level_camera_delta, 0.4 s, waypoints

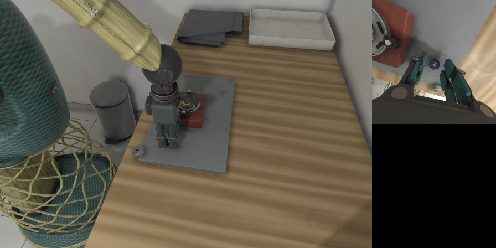R -60 550 464, -1 100 0, -11 0 -99, 42. Camera 601, -2 74 68, 100 3 0

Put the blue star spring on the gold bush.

R500512499500500500500
